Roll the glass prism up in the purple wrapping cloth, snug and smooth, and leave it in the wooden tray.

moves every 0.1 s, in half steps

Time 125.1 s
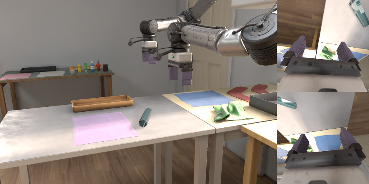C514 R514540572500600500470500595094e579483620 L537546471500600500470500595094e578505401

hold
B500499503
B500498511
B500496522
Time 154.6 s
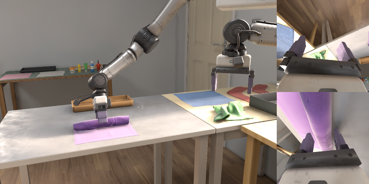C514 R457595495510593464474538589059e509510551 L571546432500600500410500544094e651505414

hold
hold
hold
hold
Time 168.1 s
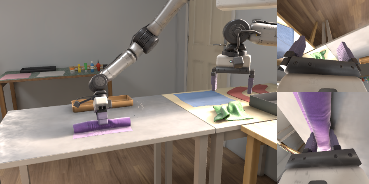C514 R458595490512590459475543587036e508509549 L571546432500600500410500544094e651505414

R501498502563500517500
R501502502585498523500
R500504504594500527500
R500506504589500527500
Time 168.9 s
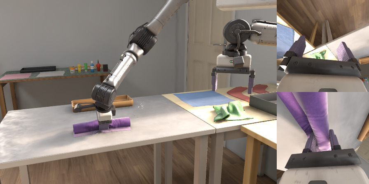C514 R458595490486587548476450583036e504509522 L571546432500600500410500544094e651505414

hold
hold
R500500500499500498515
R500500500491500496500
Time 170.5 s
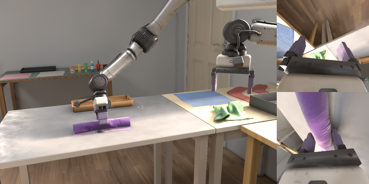C514 R458595490512590458475544587051e508509550 L571546432500600500410500544094e651505414

hold
hold
hold
hold
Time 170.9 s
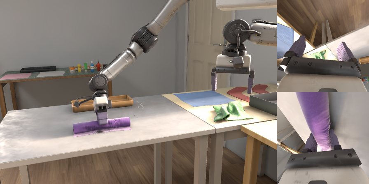C514 R458595490512590458475544586038e508509550 L571546432500600500410500544094e651505414

R500502500505500501500
R500500500530500508500
R501500502560498516504
R502502503585498523500
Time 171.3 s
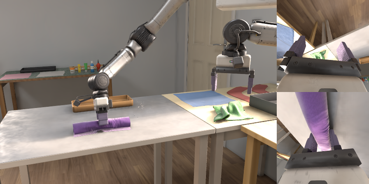C514 R458595489507597479473522594038e505506548 L571546432500600500410500544094e651505414

R500504504597500527500
R500506507592502528500
R499506505576500523500
R499504505545500513500
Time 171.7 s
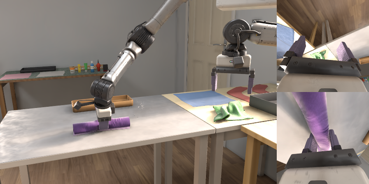C514 R458595489488590541475457587037e503508526 L571546432500600500410500544094e651505414

R500502504516500504500
hold
hold
hold
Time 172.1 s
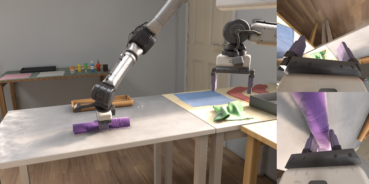C514 R458595490486587547476451584037e504508522 L571546432500600500410500544094e651505414

hold
hold
R500502504498500501514
R502500503492500498500
R502502503468500488500
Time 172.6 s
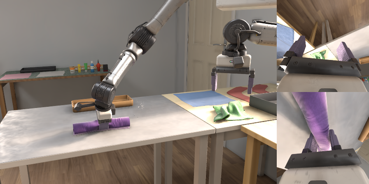C514 R458595490488590542475456586037e503508524 L571546432500600500410500544094e651505414

R501502502441500481500
R501502502419500475500
R502500499406500473500
R499498498410502476500
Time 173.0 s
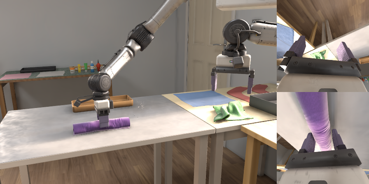C514 R459595490506598483473518595051e503506545 L571546432500600500410500544094e651505414

R497498499426502480500
R497500499457500490500
R499502498485500497500
hold
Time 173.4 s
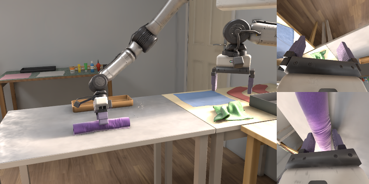C514 R458596490513590458475544586051e507508550 L571546432500600500410500544094e651505414

hold
R498500501501500502479
hold
R500500500500500500500
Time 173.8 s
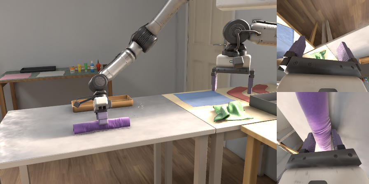C514 R458596490512590458475544586045e507508550 L571546432500600500410500544094e651505414

hold
hold
hold
R501502502505500501500
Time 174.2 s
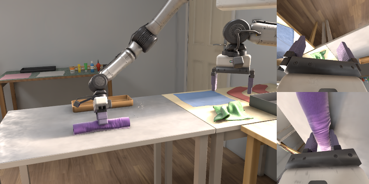C514 R458595490512590458475544586037e507508550 L571546432500600500410500544094e651505414

R501500502530500508500
R503500501560500516500
R503502501585500523500
R500504504597500527500
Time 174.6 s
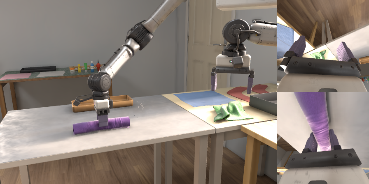C514 R458595489499600504472496596037e502505545 L571546432500600500410500544094e651505414

R500508507592500528500
R501508506577500522500
R501504506546500515500
R501504506517500506500
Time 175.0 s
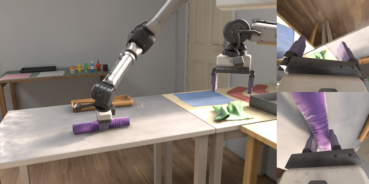C514 R458595489486587547476451584037e503507523 L571546432500600500410500544094e651505414

hold
hold
hold
R502492503
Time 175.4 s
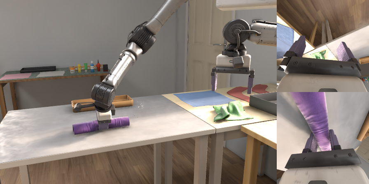C514 R458595490486587548476450583037e503507522 L571546432500600500410500544094e651505414

R502478503
R499456510
R496436516
R493428536
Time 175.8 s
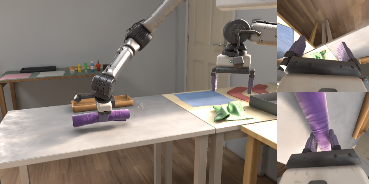C514 R458584493486587548476450583037e500505531 L571546432500600500410500544094e651505414

R494436557
R491460577
R490480591
R490492598500498500500
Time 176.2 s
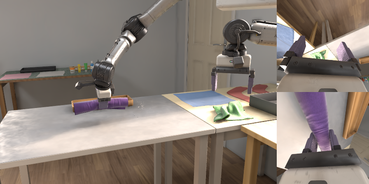C514 R456577510486587548476450583037e495496549 L571546432500600500410500544094e651505414

R487498602
R488500604
R488500604
R487500602
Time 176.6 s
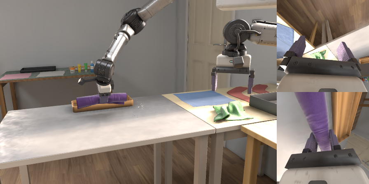C514 R454577533486587548475450583037e494487564 L571546432500600500410500544094e651505414

R487500602
R489500601
R491500596
R491498572
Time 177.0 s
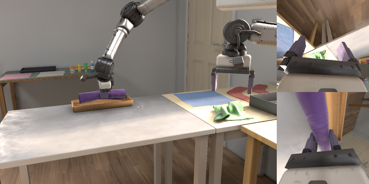C514 R451578555486587548475450583037e493477573 L571546432500600500410500544094e651505414

R495498547502498499500
R497498523
R498498508
hold
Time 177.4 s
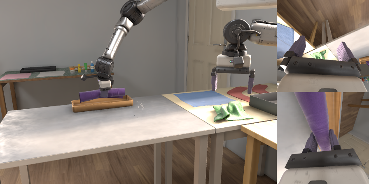C514 R451578559486587548474450583037e493475575 L571546432500600500410500544094e651505414

hold
hold
hold
R500498500
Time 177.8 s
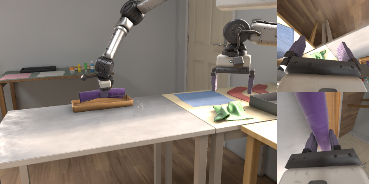C514 R451578559486587548474450583037e493475575 L571546432500600500410500544094e651505414

hold
hold
hold
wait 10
R494512506
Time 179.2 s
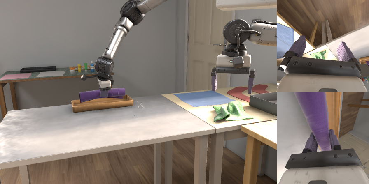C514 R451578559486587548474450583037e493475575 L571546432500600500410500544094e651505414

R489528513
R490534522
R487534530
R487528533
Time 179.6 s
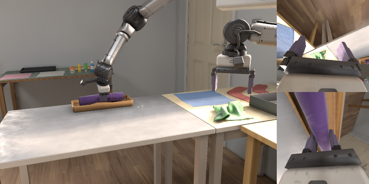C514 R448586565486587548474450583037e496482573 L571546432500600500410500544094e651505414

R489524534
R490522531
R489520529
R491516528
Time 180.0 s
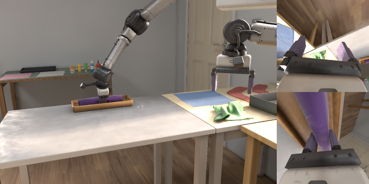C514 R446592572486587548474450583037e499487572 L571546432500600500410500544094e651505414

R492514526
R492512518
R495506512
R499502505
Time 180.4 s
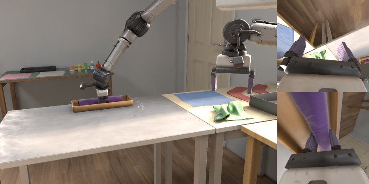C514 R445593575486587548474450583037e500490571 L571546432500600500410500544094e651505414

hold
hold
R501504502500502500512
hold
hold
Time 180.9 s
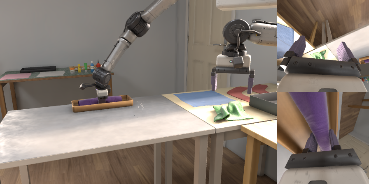C514 R445593575486587548475450583037e500490571 L571546432500600500410500544094e651505414

hold
hold
hold
R500500500
hold
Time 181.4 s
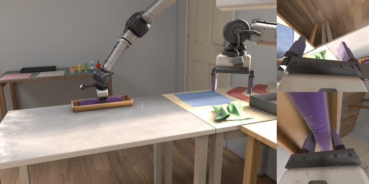C514 R445594576486587548475450583049e500490570 L571546432500600500410500544094e651505414

R502498499
R502492496
R501480490
R503468485
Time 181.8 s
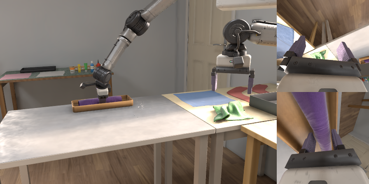C514 R445591574486587548475450583049e499488572 L571546432500600500410500544094e651505414

R506454478496500500500
R507438473486500496500
R507428473477500492500
R506424474469500490500e453374511
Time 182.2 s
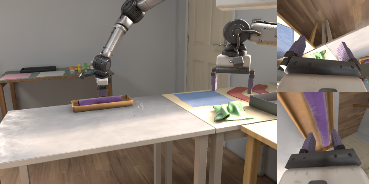C514 R447577568489592537473462588049e494472578 L571546432500600500410500544094e651505414

R508430477466500489500e442364480
R504446479472500491500e443390454
R503468485483500494500
R503486494
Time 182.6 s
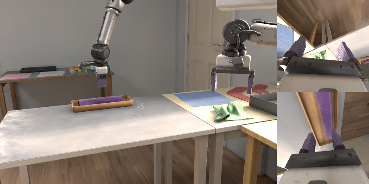C514 R448567564493598521472478593049e483449571 L571546432500600500410500544094e651505414

R503496501497500499500
hold
hold
hold
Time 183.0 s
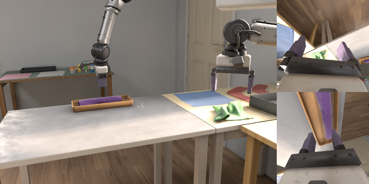C514 R448567565493598520471479594049e482447570 L571546432500600500410500544094e651505414

hold
hold
hold
hold
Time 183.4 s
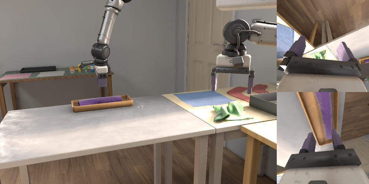C514 R448567565494598520472479594049e482447570 L571546432500600500410500544094e651505414

hold
